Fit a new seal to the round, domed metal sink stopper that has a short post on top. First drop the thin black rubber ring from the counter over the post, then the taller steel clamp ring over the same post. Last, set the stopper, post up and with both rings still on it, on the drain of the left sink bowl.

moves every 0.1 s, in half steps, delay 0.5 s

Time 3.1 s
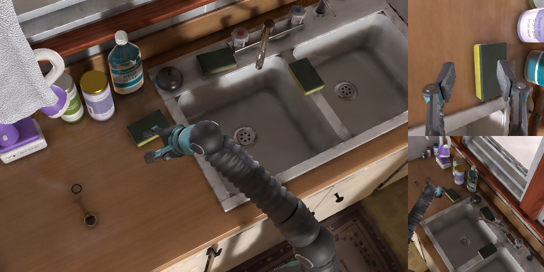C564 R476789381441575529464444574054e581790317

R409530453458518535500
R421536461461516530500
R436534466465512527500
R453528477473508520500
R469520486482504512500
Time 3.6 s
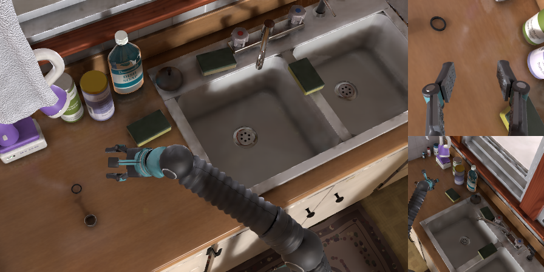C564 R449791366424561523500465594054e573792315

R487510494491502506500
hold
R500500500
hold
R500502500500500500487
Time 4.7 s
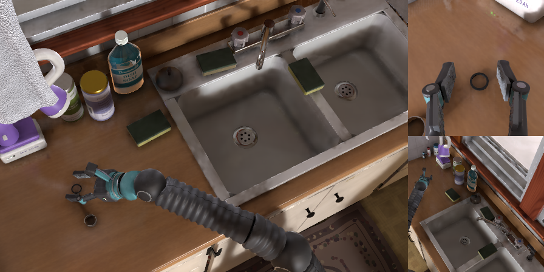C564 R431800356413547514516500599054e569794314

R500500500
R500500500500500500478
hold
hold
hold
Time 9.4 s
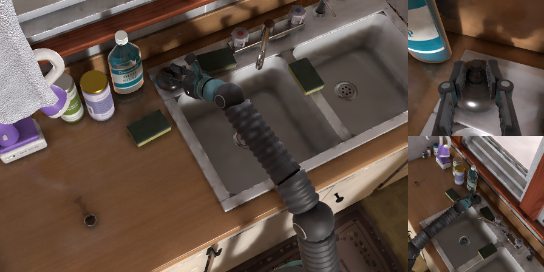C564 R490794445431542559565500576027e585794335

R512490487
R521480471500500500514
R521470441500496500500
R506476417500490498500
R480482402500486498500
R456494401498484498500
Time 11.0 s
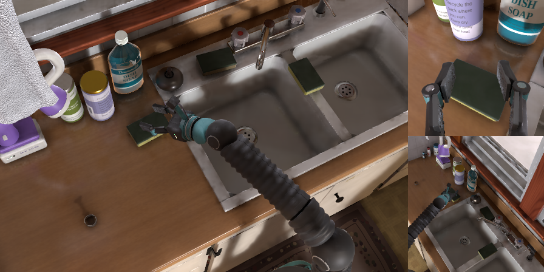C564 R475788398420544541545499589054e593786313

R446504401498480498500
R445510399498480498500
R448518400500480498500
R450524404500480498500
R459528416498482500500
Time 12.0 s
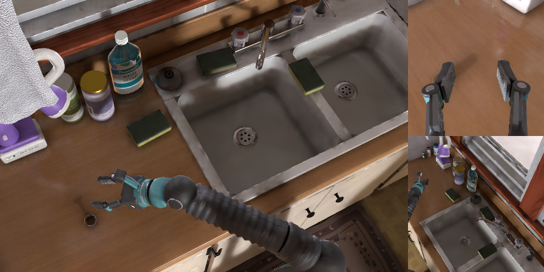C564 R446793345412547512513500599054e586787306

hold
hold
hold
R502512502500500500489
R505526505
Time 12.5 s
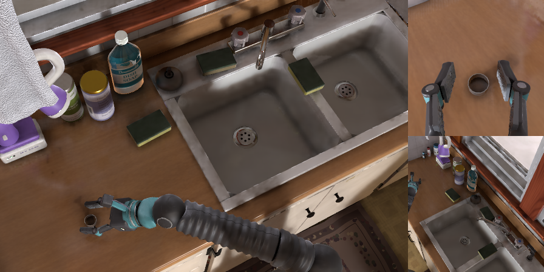C564 R442798335412547505506500600054e584787305

R505528503
R502522502
R502512500
R500504500
hold
R500500500500500500478
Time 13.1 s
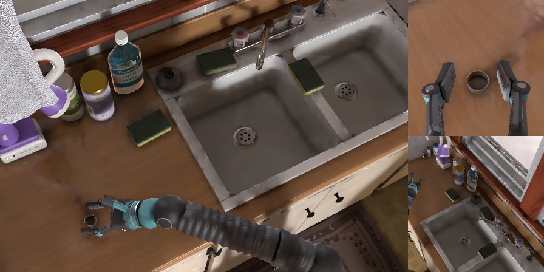C564 R442801335412547505506500600053e586787305

hold
hold
hold
hold
hold
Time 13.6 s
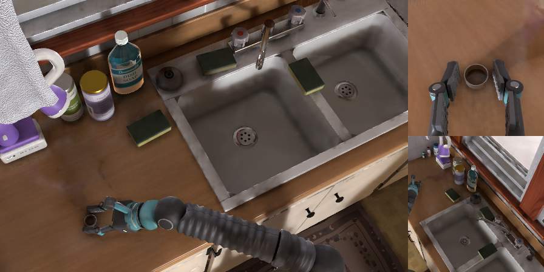C564 R442804335412547505506500600041e586787305

R504484509500502500500
R509466523500506500500
R519446543500512500500
R527440562500516500500
R536444580500518502500
R541460594500518502500
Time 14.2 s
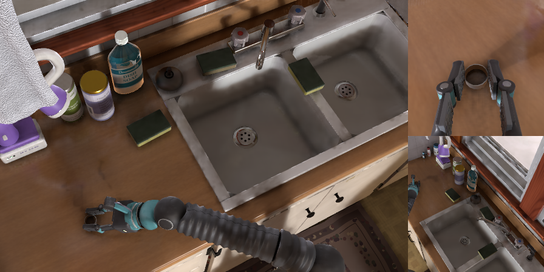C564 R443803336412547506506500600030e586787305

R545474601500518502500
R545486603500518502500
R545492605502518502500
R545494605502518502500
R545494605500518502500
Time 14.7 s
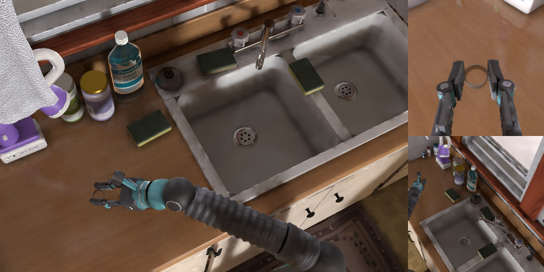C564 R450789354413546517520500598030e587787307

R545494605500518502500
R545494605502518500500
R545494603502518500500
R545494603500518502500
R545494605500518502500
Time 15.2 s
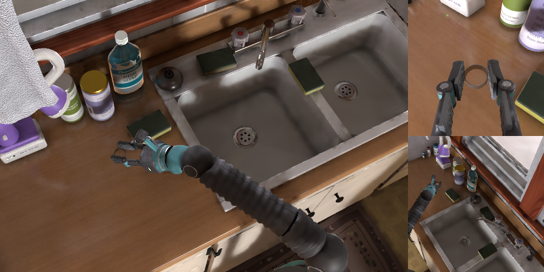C564 R462787381416545531535500594030e589787313

R545496605502518502500
R547494603502518502500
R545496603500518502500
R545498601500518500500
R540498590502516500500
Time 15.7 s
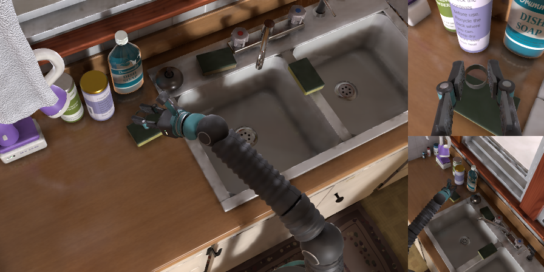C564 R474785410422544544549500587030e587789321

R533496575502512502500
R523498557502510502500
R516500538
R507500517500504500500
R503500505
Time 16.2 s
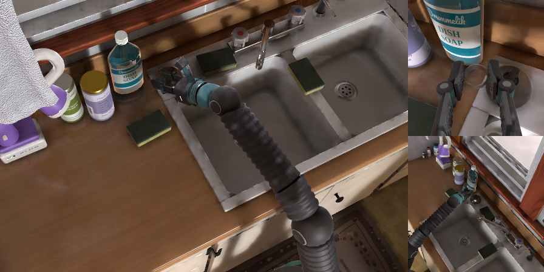C564 R486784436429543556562500579030e583794334

hold
hold
R498512498
R498524498
R498532500
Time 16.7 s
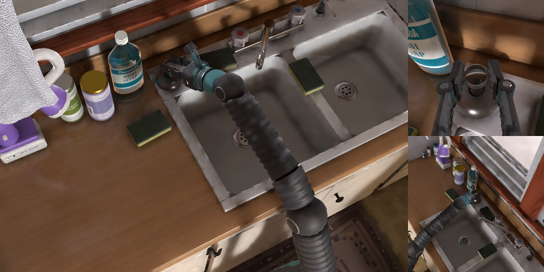C564 R489784445432542560566500575030e582797339

R500532500
R500530500
R502522500500500500512
R502512500
hold
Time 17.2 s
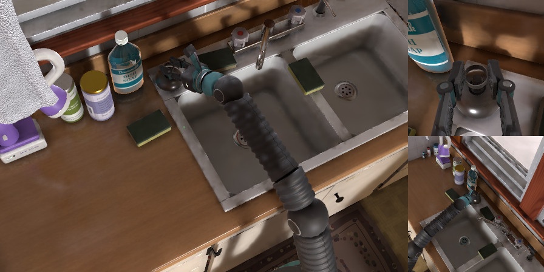C564 R489788445432542560566500575030e583796338

R500500500
hold
hold
hold
hold
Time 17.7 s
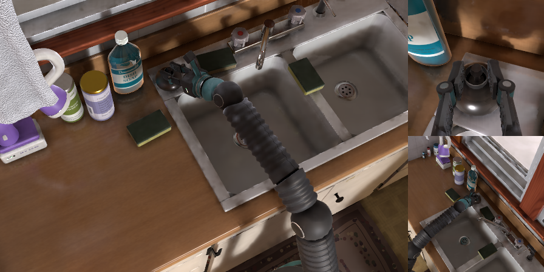C564 R489793445432542560566500575031e584795336

R500492500498500498494
R500484500495500495500
R502484500495500495500
R502488500497500495500
hold
R500496500
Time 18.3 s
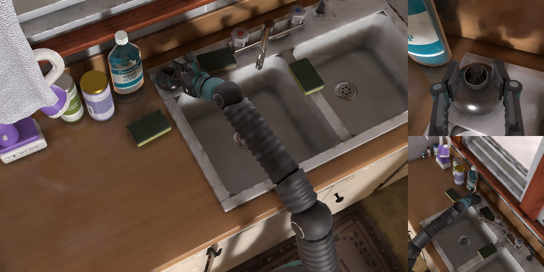C564 R489793445432543559566500575042e584795336

hold
R502500500500500500464
hold
hold
R500498500
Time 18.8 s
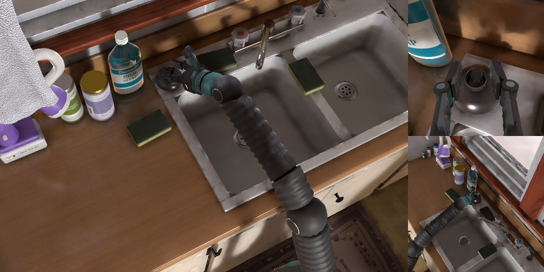C564 R489790445434547558566500575036e582797339

hold
hold
hold
hold
R509486492
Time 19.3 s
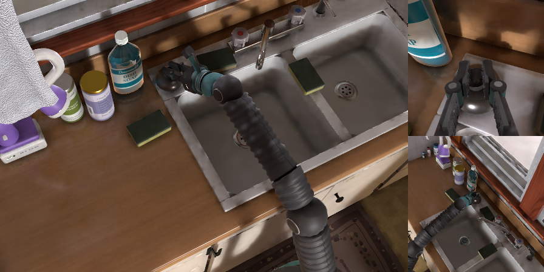C564 R489790445434547558566500575015e582797339

R521474482500498500500
R546474462500494500500
R567488446498490498500
R583492435498486498500
R584498432498484498500
R589508435497484496500
R591518443497484495500
R591536457497482495500
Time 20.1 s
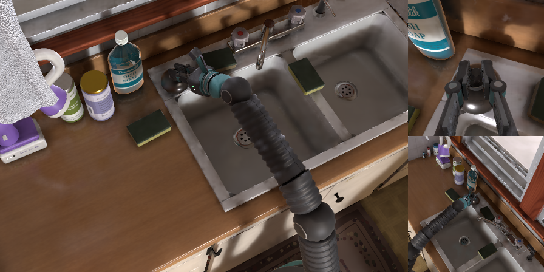C564 R498786438431547556563500578015e590791331

R590552472495480493500
R587566487494480491500
R583574496496480491500
R578580503496480491500
R575584506496480491500
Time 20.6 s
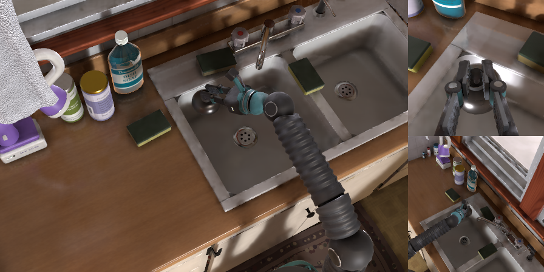C564 R522789422425550544551500586015e606784312

R568588505496480491500
R556592503496482491500
R533588502496486491500
R513578502498492492500
R504558501499496496500
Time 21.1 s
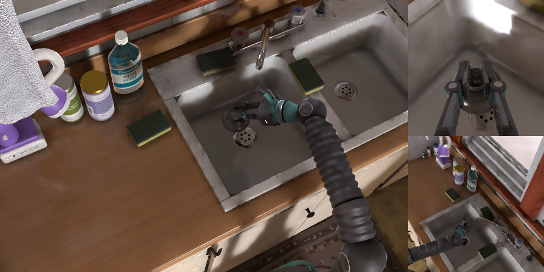C564 R544809421422556528534500594015e610783311

R502540500
R500526500
R500518500
R500510500
hold
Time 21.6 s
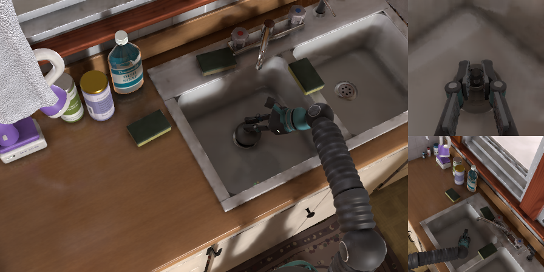C564 R551830421423561519524500597015e611784316

hold
R500500500500500500500
hold
hold
hold
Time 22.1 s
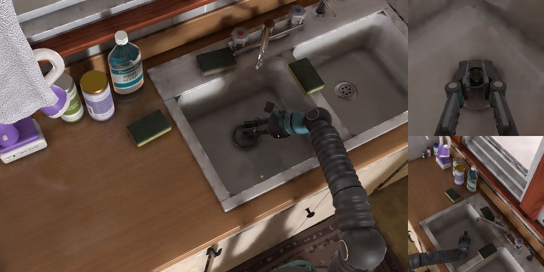C564 R552834421423561519524500597015e611784316

hold
hold
hold
hold
R500500500500500500535
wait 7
R502496500
R506480499500500498500
R512458498
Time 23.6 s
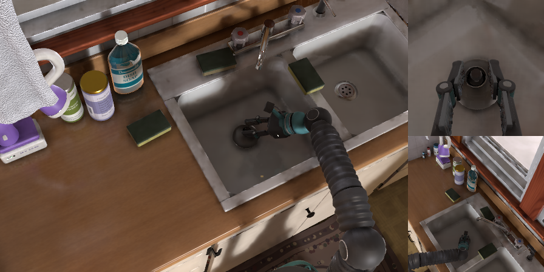C564 R552834421423561519524500597048e611784316

R519430494
R527412493
R531408492
R529418494
R524438495
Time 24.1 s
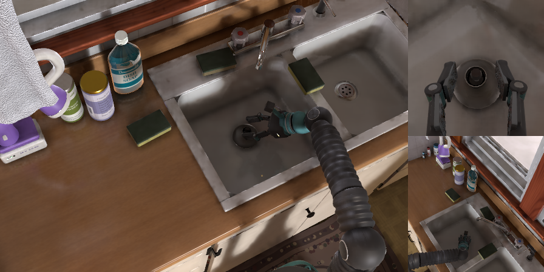C564 R553831421423562519524500597050e611784315

R516460497
R506480499
hold
R500500500
hold
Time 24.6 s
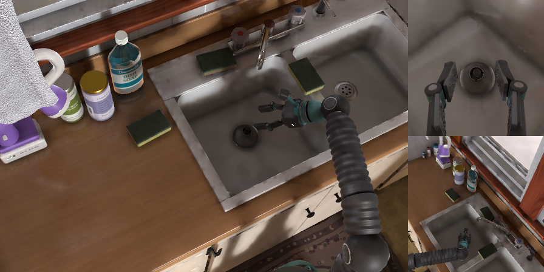C564 R560809419424562519524500597050e612784313

hold
hold
hold
hold
hold
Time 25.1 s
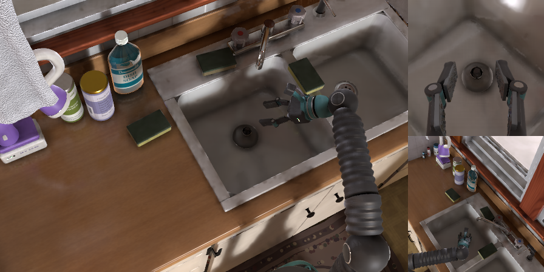C564 R561805419424562519524500597050e613784313

hold
hold
hold
hold
hold
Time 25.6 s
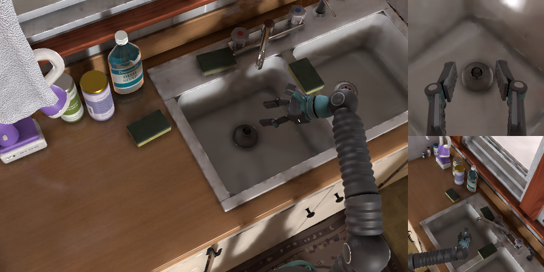C564 R561805419423562519524500597050e613784313

done
